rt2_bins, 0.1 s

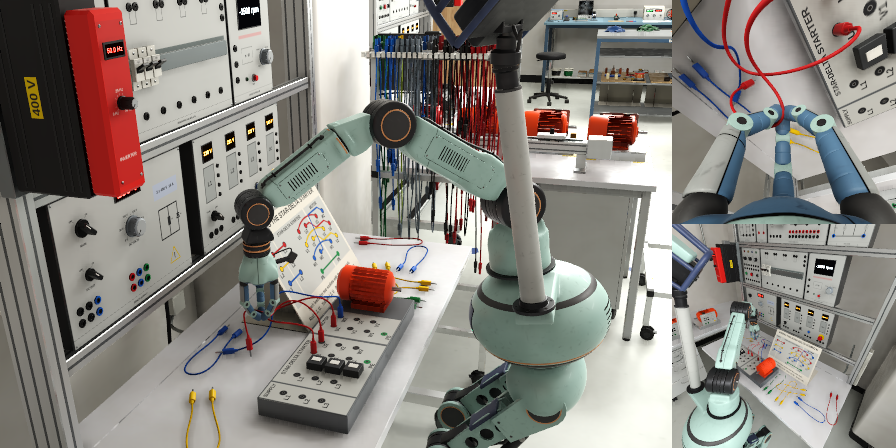R 466 367 143, 0 1 -100, -45 89 0, 0, tips 0 -8 148, 5 2 147, -7 2 147. Base. Camera -183 1585 881, 33 -87 -36, -94 -34 -3

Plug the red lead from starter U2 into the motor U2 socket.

0 129 129 135 128 128 128 255 128 128 128 128 128 128 128 128 128 128 128 128
